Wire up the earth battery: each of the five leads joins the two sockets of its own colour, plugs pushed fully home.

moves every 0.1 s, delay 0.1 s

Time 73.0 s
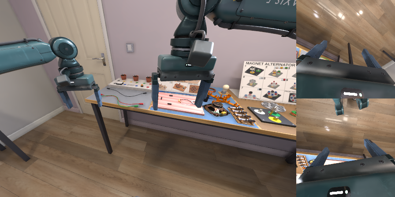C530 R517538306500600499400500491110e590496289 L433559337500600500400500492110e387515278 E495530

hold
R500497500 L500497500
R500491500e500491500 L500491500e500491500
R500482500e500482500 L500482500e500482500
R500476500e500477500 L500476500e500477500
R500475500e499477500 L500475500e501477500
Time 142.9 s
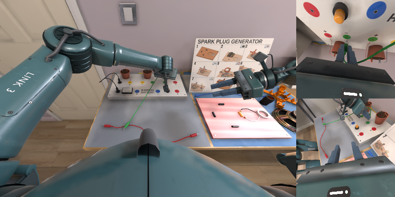C548 R565571325420556522526500597036e632537242 L526593376517575564404499527010e451525313 E500549

L500506500
L500506500
L500505500
L500505500
L500505500
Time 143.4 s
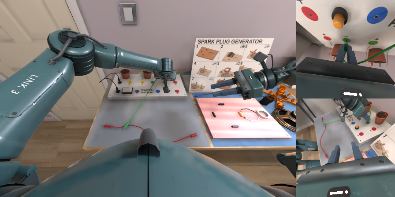C548 R565571325420556522526500597036e632537242 L526596376518576563404500527010e452527313 E500549

L500500500
hold
L500499501
hold
hold
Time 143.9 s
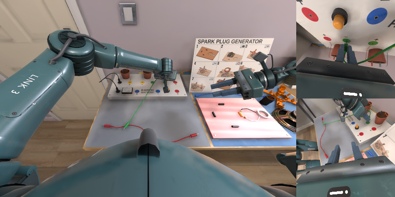C548 R565571325420556522526500597036e632537242 L526596376517576563404500527010e452527313 E500549

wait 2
L500500500
L500499500501500501500
hold
L501499501500500500500
hold
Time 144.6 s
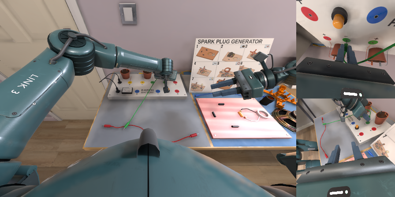C548 R565571325420556522526500597036e632537242 L526596376517576563404499527010e452526313 E500549

hold
hold
L500501500
L500503500
L500504500
L500505500
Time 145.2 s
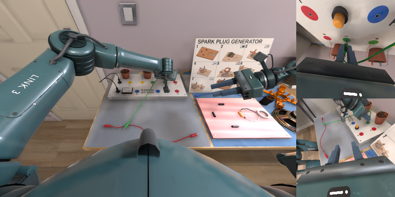C548 R565571325420556522526500597036e632537242 L526596376517576563404500527010e452527313 E500549

hold
hold
hold
L500505501
hold
L501505500
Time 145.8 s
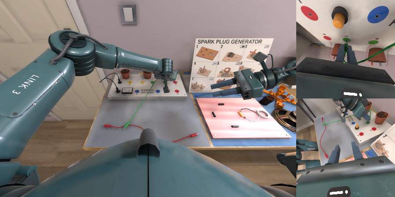C548 R565571325420556522526500597036e632537242 L526596377517575563404500527010e452527313 E500549

L501505499
L500505499
L499505500
hold
L499504500
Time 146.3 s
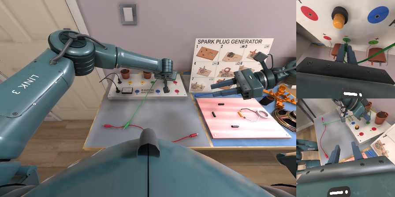C548 R565571325420556522526500597036e632537242 L526596376517575564404500527010e452527313 E500549

hold
L498505501
L499505502
L500505502
hold
L500505502
L501504502
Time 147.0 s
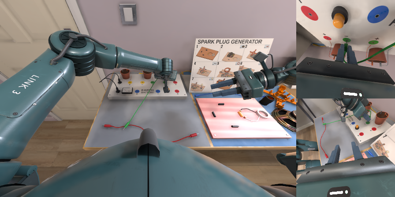C548 R565571325420556522526500597036e632537242 L526596377517576563404500527010e452527314 E500549

L502505502
L502504501
L501505499
L501505498
L501505497
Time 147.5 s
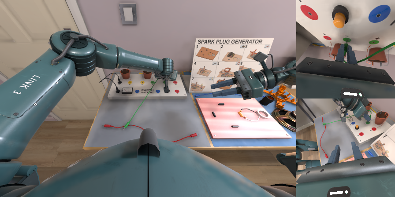C548 R565571325420556522526500597036e632537242 L527596377517575564404499526010e453527313 E500549

L500505496
L500505495
L499505495
L500503499
L500503500
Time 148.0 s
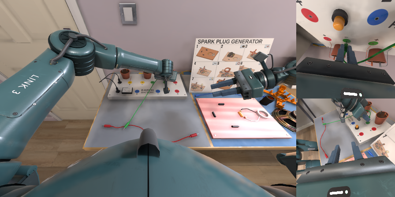C548 R565571325420556522526500597036e632537242 L526597376517575564404499527010e452527313 E500549

L501503500
L501504500500500500500
L500504500501500500500
L500504500
L500505500
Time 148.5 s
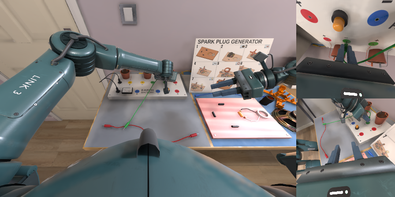C548 R565571325420556522526500597036e632537242 L526597376517575564404499527010e452527313 E500549

hold
L500506500
hold
L500505500500500500500
L500504500
hold
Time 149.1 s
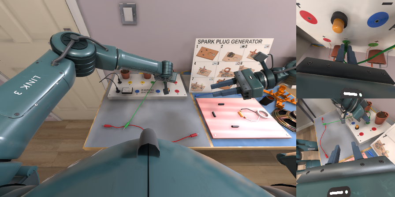C548 R565571325420556522526500597036e632537242 L526598376517574565404499526010e452527313 E500549

L500505500
L500501500500500500500
hold
hold
hold
hold
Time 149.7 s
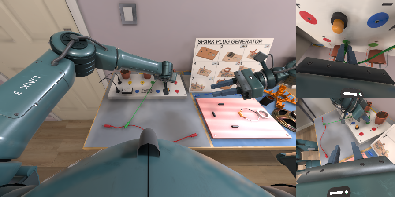C548 R565571325420556522526500597036e632537242 L526598376517574565404499526010e452527313 E500549

hold
L500501501499500500500
L500503501497500500500
L500505500
L500507500
L500509499498500501500
L500511499
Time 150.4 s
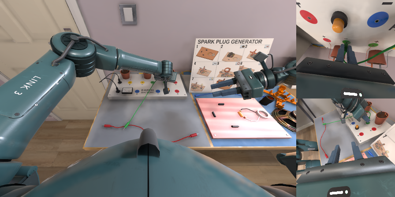C548 R565571325420556522526500597036e632537242 L526598376517575564404500526010e452528314 E500549

L499513499497500501500
L499514498
L499516498496500501500
L499518497
L499520497
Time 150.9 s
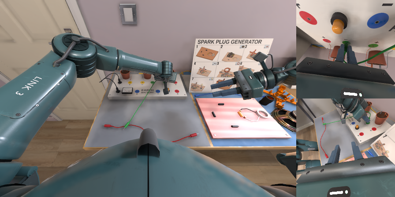C548 R565571325420556522526500597036e632537242 L526599376517575563404500526010e453528314 E500549

L499521497495500502500
L500501501500500500500
hold
L500501501499500500500
hold
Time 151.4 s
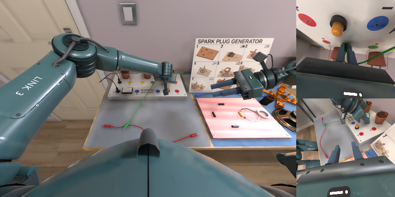C548 R565572325420556522526500597036e632537242 L526599376517575564404500526010e453528313 E500549

hold
hold
L500499501
L500498502
hold
hold
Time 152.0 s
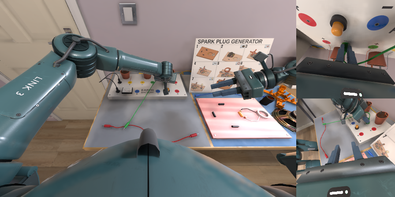C548 R565571325420556522526500597036e632537242 L526599376517576563404500526010e453528313 E500549

L500500500
hold
hold
hold
L500500500500500500526
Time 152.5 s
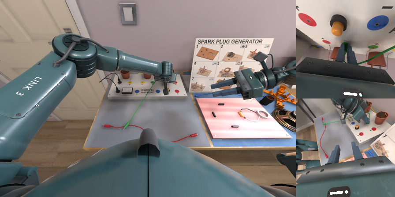C548 R565571325420556522526500597036e632537242 L526599376517576563404500526010e453528313 E500549

hold
hold
hold
hold
hold
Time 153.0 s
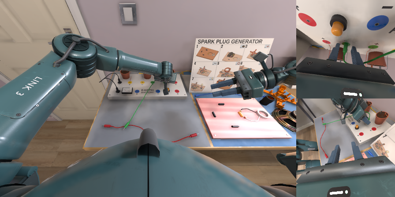C548 R565571325420556522526500597036e632537242 L526599376517576563404500526036e453528313 E500549

L500499500
L500495498
L499489495
L497482490
L495474486498500501500
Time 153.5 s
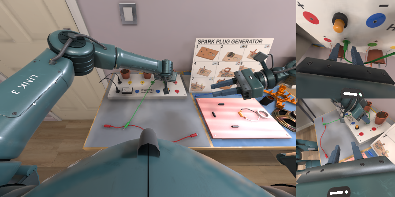C548 R565571325420556522526500597036e632537242 L526596374517576563404500526036e452527313 E500549

L491466481495501502500
L487462476491502504500
L481465471486502506500
L477470467481503508500
L472477462478504509500
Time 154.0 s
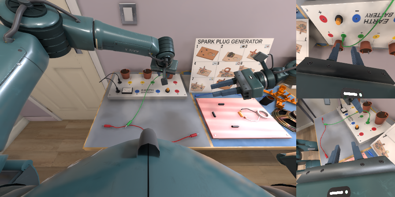C548 R565571325420555522526500597036e632537242 L518578362513586550404497529036e443513311 E500549

L469484459478504509500
L466490457477503510500
L466495456477503510500
L466500455477504510500
L466503455477504510500
